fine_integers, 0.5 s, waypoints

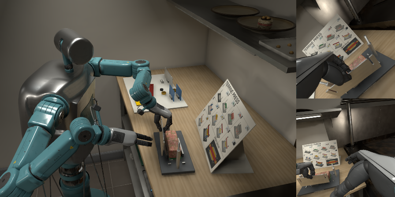R 420 -303 270, 20 74 -65, 97 -26 0, 96, tips 15 -12 123, 24 105 124, 6 106 125. L 510 -56 139, 0 1 -100, -98 -19 0, 0, tips 15 -39 124, 23 -52 125, 6 -53 125. Base. Camera 565 -1090 893, -10 86 -50, 99 12 0
42046,-30255,26993,-19529,-15022,-9081,9600,1507,-1204,12307,2403,10546,12432,623,10629,12534,51003,-5645,13906,-24261,19921,109,0,1496,-3858,12361,2332,-5186,12549,567,-5341,12517,0,0,0

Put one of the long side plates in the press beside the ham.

42022,-30222,27007,-19518,-15022,-9087,9600,1500,-1198,12309,2409,10549,12431,615,10630,12534,52126,-6225,12637,-24527,19681,19,0,1712,-5234,11846,2134,-4351,12222,533,-4796,12262,1,4,-1
